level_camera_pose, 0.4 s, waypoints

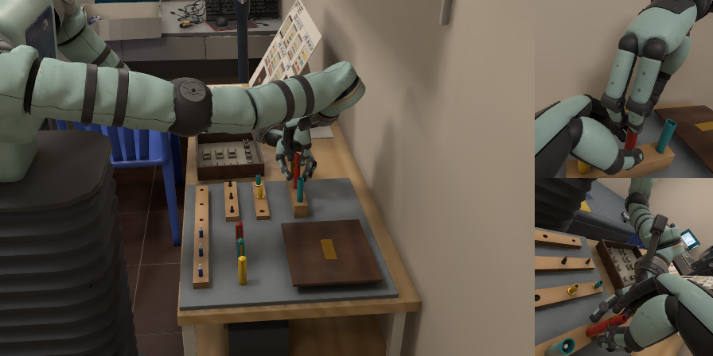R 59 552 1084, 0 100 0, -58 0 82, 16, tips 13 25 104, 20 53 105, 5 53 105. L 59 594 1087, 7 57 -82, -100 0 -9, 18, tips 13 -24 104, 20 -55 105, 6 -55 105. Base. Camera 661, 0 48 88, 100 0 0
R515638521500600500442500582016t500500500i500500500m500500500 L515648522507557418400500491018t500500500i500500500m500500500 B500500500

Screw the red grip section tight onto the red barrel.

R515638521500600500443500582007t500505500i500495500m500496500 L515649522507557418400500491009t500496500i500505500m500505500
